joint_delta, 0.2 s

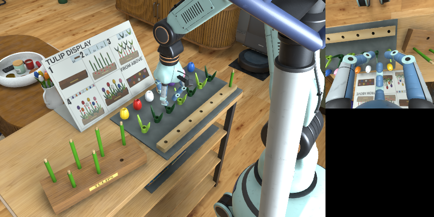R joints -2 3 122 0 45 -51, 358 15 190, 1 1 -100, 61 79 1, 26, tips 0 -21 147, 18 10 146, -18 10 147. Torso joints 216. Base. Camera -118 590 833, 48 -55 -68, -76 -65 0

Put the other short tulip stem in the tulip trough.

R581501512512488405499t500500500i500500500m500500500 B500500500
